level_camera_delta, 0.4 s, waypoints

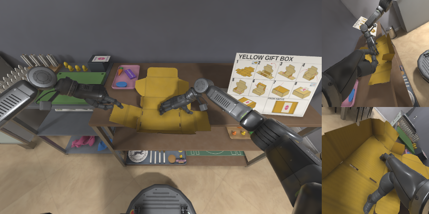R 84 579 423, -2 100 1, -100 -2 -3, 96, tips 15 -36 105, 21 130 107, 4 130 108, -13 131 104, -31 124 85. L -226 426 342, 21 98 4, -96 21 -20, 0, tips 32 -78 95, 29 -109 121, 5 -40 64, -10 -38 59, -22 -37 54. Base. Head 0 49. Camera 1396, 0 77 64, 100 0 0

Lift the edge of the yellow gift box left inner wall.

R501512497499499499500t499505504i500500500m500498503r500500500l500501499 L500500501500500500584t486581530i493504503m499443561r497444564l496455552 B500500500 E499500
